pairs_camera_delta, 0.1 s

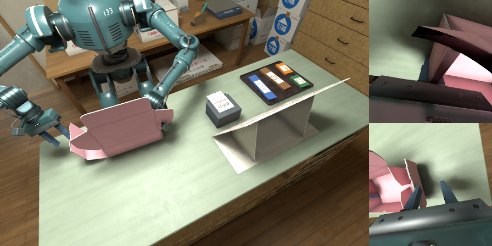R -474 65 721, 35 69 63, -90 43 3, 48. L -134 -13 860, -10 30 95, -93 31 -20, 9. Base. Camera 695, -6 -60 -80

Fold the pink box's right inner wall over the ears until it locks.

R: position x=+25 y=-18 z=-8 rotation rx=+2.2 ry=+4.0 rz=-3.5 grip=+6 | L: position x=-1 y=+1 z=+0 rotation rx=+0.1 ry=+0.6 rz=-0.5 grip=-9 | base forward=+0 left=+0 turn_left=+0.0
